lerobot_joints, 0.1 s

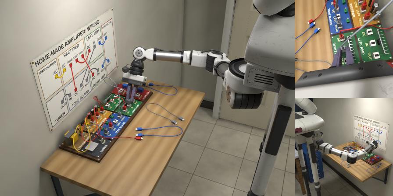R joints 66 78 -87 81 113 -82 -78, 772 -117 61, 0 59 -80, 100 0 0, 13. Torso joints 678. Base. Camera 150 935 959, 36 -72 -59, -90 -43 -3
{"j1.pos": 65.9, "j2.pos": 77.6, "j3.pos": -87.1, "j4.pos": 81.0, "j5.pos": 112.7, "j6.pos": -82.2, "j7.pos": -77.7, "grip.pos": 12, "t1.pos": 678.3, "forward.pos": 0.0, "left.pos": 0.0, "turn_left.pos": 0.0}

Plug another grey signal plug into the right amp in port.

{"j1.pos": 65.9, "j2.pos": 76.9, "j3.pos": -87.4, "j4.pos": 80.7, "j5.pos": 112.2, "j6.pos": -81.9, "j7.pos": -78.1, "grip.pos": 0, "t1.pos": 678.3, "forward.pos": 0.0, "left.pos": 0.0, "turn_left.pos": 0.0}
